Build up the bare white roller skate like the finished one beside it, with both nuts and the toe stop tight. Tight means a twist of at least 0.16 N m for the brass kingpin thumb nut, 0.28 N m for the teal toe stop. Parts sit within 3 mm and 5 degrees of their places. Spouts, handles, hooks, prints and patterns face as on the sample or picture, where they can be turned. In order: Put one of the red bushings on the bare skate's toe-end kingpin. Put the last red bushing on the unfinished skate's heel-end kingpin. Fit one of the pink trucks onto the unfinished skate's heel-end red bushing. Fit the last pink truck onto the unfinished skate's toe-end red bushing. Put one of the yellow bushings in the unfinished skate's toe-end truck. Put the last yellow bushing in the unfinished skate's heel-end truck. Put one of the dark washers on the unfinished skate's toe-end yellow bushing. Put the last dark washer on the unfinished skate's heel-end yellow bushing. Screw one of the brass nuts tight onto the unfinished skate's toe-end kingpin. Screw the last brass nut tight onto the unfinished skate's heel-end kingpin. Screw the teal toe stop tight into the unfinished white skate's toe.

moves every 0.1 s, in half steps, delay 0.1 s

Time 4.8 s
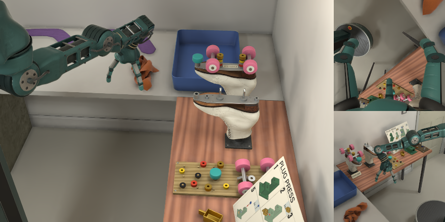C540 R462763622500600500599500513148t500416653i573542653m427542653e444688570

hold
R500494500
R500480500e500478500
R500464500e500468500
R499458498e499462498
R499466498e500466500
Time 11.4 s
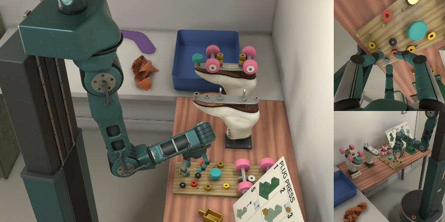C540 R523797522500600500542500409032t500475653i521512653m479512653e467749492

R510522480
R507514487
R505508493
hold
R500500500
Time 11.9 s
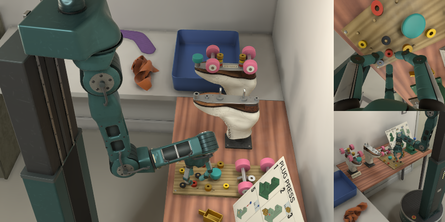C540 R525801519500600500542500409032t500475653i521512653m479512653e467749492

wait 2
R498514501
R498526501
R497534500
R500532500
R500522500
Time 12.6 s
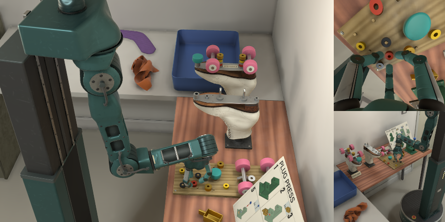C540 R524806519500600500542500409032t500475653i521512653m479512653e467749491

R502512499
R500504500500498500500
hold
hold
hold
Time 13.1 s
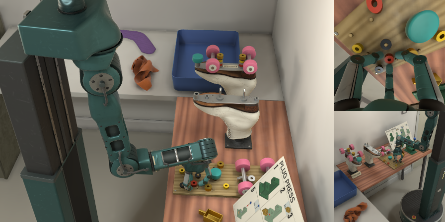C540 R524808519500600500543500410032t500476653i521512653m479512653e467749492

Rt500505500i495497500m505497500
hold
Rt500505500
Rt500505500i495497500m505497500
Rt500505500i495497500m505497500
Rt500501500i499499500m505497500
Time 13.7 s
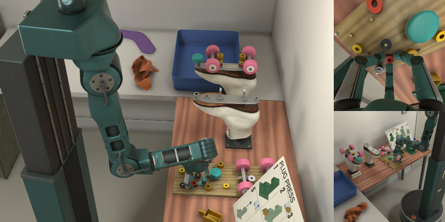C540 R524808519500600500543500410020t500482653i516509653m484509653e467749492

R500502500t500503498i495497497m505497497
Rt500508496i490494494m509495494
Rt500512494i485491491m513492491
Rm514492492
R500494500
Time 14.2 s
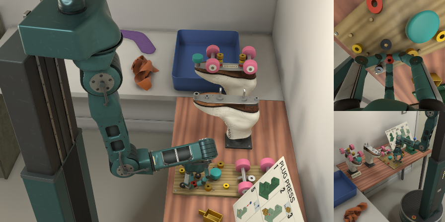C540 R524808519500600500543500410017t500483652i515508652m485508652e467749492

R500482500i487492493
R501462504500502500500
R505442513500504500500
R511426530500506500500
R515416544500510500500
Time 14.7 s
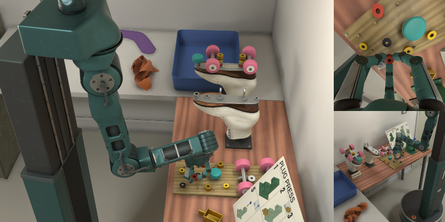C540 R525797522500600500541500409017t500483652i515508652m485508652e469749492

R518412555500512500500
R521412560500514500500
R522416564501514502500
R522418567501516502500
R522418567500516500500
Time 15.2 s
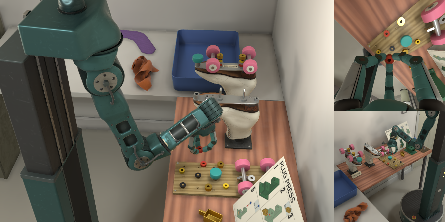C540 R530777536500600500531500405017t500483652i515508652m485508652e478747497

R523418568500516500500
R524420570500516500500
R524422570500516500500
R524424570500518500500
R527424570501518502500
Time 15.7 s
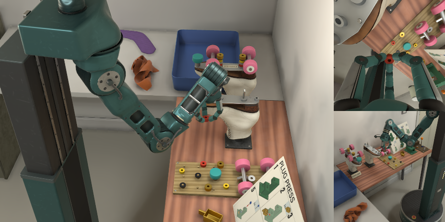C540 R537754556500600499515499401017t500483652i515508652m485508652e496738512

R531428572503518500500
R536436571502518499500
R537450567502518499500
R538466559502518499500
R534480547500514500500
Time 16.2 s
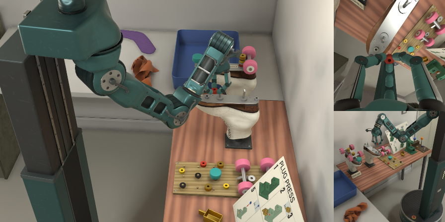C540 R546739574500600500498500400017t500483652i515508652m485508652e506725526

R527492532500512500500
R519498521500508497500
R511502511
R505500503502502499500
R503500500
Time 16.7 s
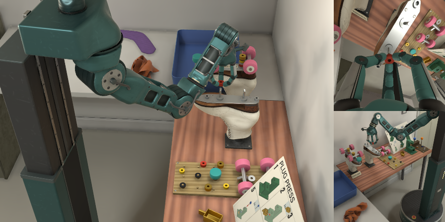C540 R550738579500600500492500400017t500483652i515508652m485508652e508722529

hold
hold
hold
R498508501
R500516503
R500520503
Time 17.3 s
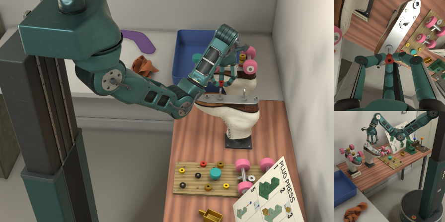C540 R550740579500600500491500400017t500483652i515508652m485508652e508722529

R500518500
R500514500
R500510500
R500506500
hold
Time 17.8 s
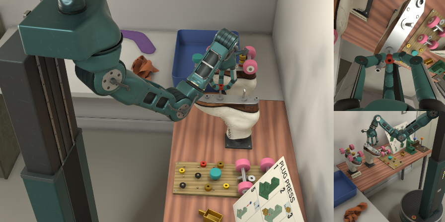C540 R550743580500600500492500400017t500483652i515508652m485508652e507724528

hold
hold
R500510500
R500520500
R500530500
R502534499
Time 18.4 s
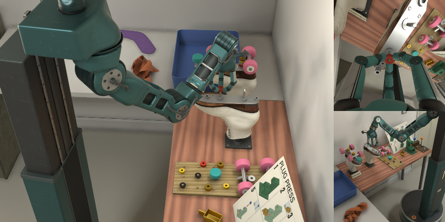C540 R550747580500600500491500400017t500483652i515508652m485509652e506725527

R502534499
R500526500
R500516500
R500512500
hold
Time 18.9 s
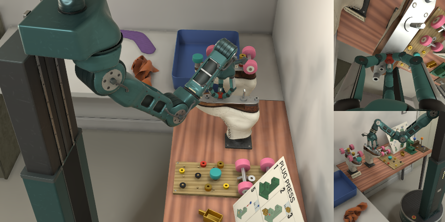C540 R550753579500600500492500400017t500483652i515508652m485509652e504727526

hold
hold
R500498500t500505498i493496497m507496497
Rt500500499i499500500m501500500
R500496500498500501500t500499500i501500500m499500500
R500494500t500499500i501501500m499501500
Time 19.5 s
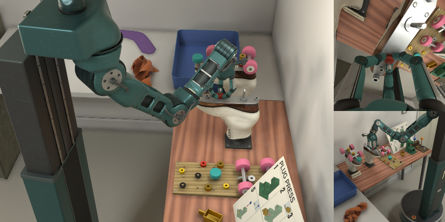C540 R550753579500600500492500400019t500482652i515509653m484509653e504727526

R500484500t500498500i502501499m498501499
R500472500t500497500
R500448500t500495500i504502500m496502500
R497432492500502500500
R483440462500514500500
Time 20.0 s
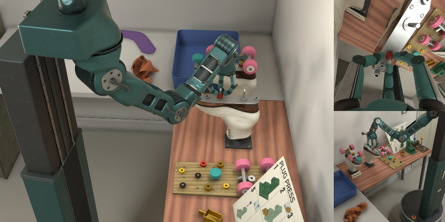C540 R550745579500600500491500400027t500478652i518511652m481511652e507724528

R470468429500526500500i502501500m498501500
R465514413500534500500
R469552415500536500500
R474578421498536501500
R480588432498534501500
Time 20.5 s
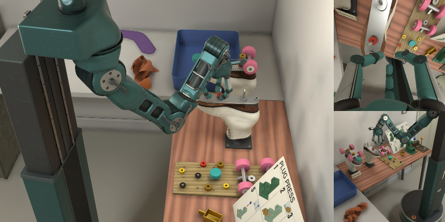C540 R544744564500600501470501405032t500476652i521512652m479512652e501733519

R480596442498530501500
R481600449497528500500
R482604458499524498500
R484606467500522500500
R483608475500518500500
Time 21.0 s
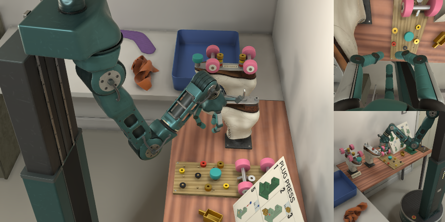C540 R539771548500600500444500417032t500476652i521512652m479512652e478746502

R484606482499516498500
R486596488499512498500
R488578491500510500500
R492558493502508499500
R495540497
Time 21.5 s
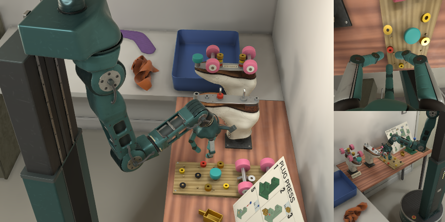C540 R535794544499600499435499424032t500476652i521512652m479512652e469748497

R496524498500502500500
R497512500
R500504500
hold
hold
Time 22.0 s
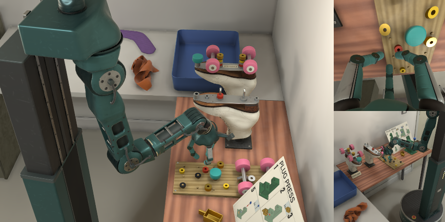C540 R535800544499600499433499426032t500476652i521512652m479512652e468749496

hold
R502500499502492499500
R500500497502480499500
R501500494500470500500
R502500493500464500500
R502500493500460500500
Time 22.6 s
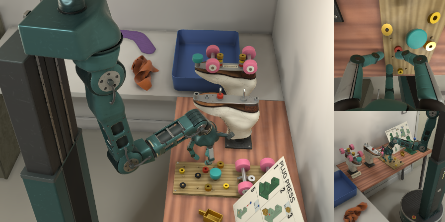C540 R535800543500600500445500416032t500476652i521512652m479512652e468749495

R501502492500458500500
R501502494500460500500
R501500494500460500500
R502500493498460501500
R502500493500460500500
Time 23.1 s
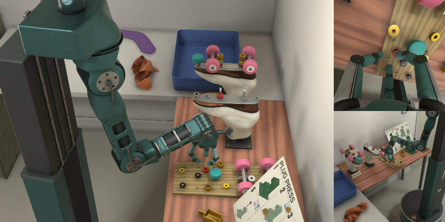C540 R535800541500600500479500402032t500476652i521512652m479512652e472748496

R502502493500460500500
R502502493500460500500
R502500493500460503500
R501500492500460503500
R502500493500460500500
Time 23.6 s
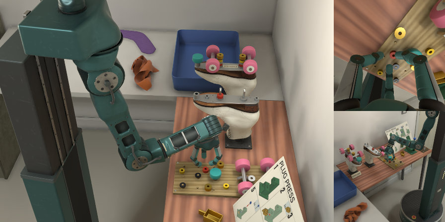C540 R535800540500600500511500401032t500476652i521512652m479512652e476747497

R502502493500460500500
R501502494500460500500
R499506493500460500500
R502510493500460500500
R502516493498464501500
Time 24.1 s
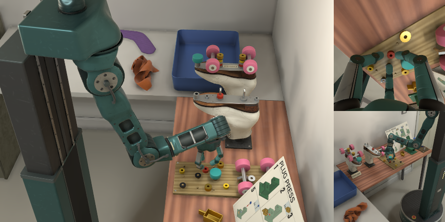C540 R536801538500600500549500413032t500476652i521512652m479512652e483745499

R502524496498476501500
R499532498
R500526500
R500514500
hold
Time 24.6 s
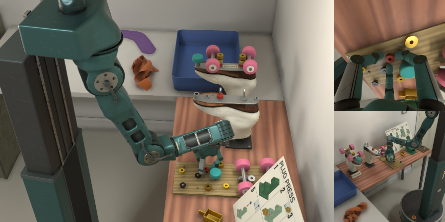C540 R536807537500600500561500421032t500476652i521512652m479512652e485745500

hold
hold
Rt500504500i496498500m504498500
hold
Rt500504500m504498500
Rt500504500i496498500m504498500
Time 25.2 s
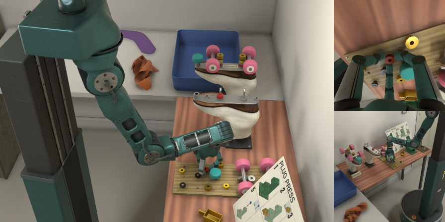C540 R536808537500600500561500421025t500479652i518510652m482511652e485745500

Rt500504500i496498500m504498500
Rt500504500i496498500m504498500
Rt500501500i499500500m501499500
Rt500504498i495497497m506497497
Rt500508496i489494494m511494494
Rt500510495i486492492m514492492
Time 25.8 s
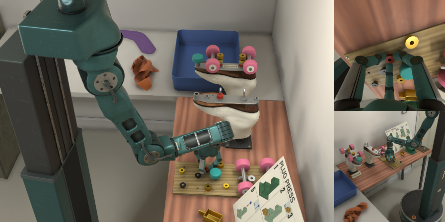C540 R536808537500600500561500421019t500483652i516509652m484509653e485745500

R500494500
R500482500
R503460500502502499500
R508434504502508499500
R516414508501516502500
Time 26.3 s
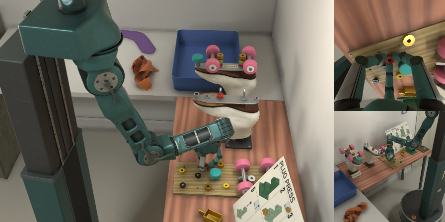C540 R537800537501600500559500419017t500484652i515508652m485509652e485745500

R526400510501522502500
R535398518500526500500
R541400529498526501500
R544406539498522501500
R547410544500520500500
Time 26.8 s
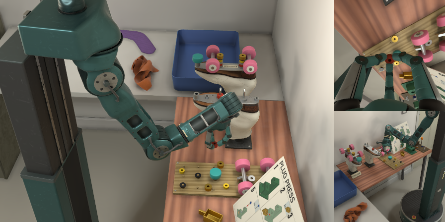C540 R546774543500600500541500409017t500484652i515508652m485509652e495740504

R548412551500516500500
R549414556500512500500
R548414559
R550418560
R549422563500496500500
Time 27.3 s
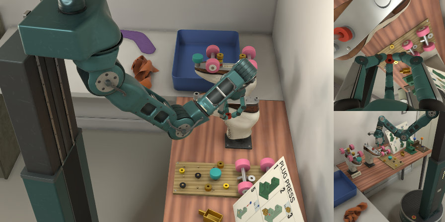C540 R557754556500600500533500406017t500484652i515508652m485509652e509729513

R550428567500492500500
R546438565502490499500
R541456562502488499500
R535474551502490499500
R525486539502494499500
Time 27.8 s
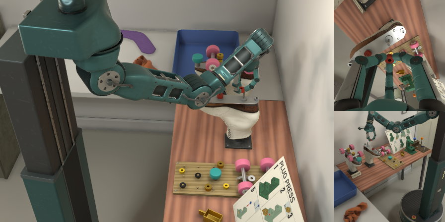C540 R570738574500600500541500409017t500484652i515508652m485509652e524705527

R517494525500496500500
R510498515i488494494m514492492
R505500506
R501500502502500499500
hold
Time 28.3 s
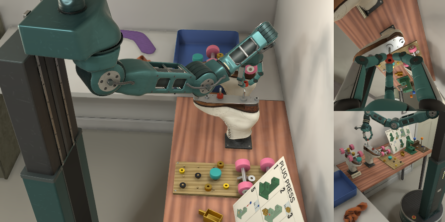C540 R572737578500600500543500410017t500484652i515508652m485509652e526700530

hold
R500510500
R501518502
R501522502
R501518502
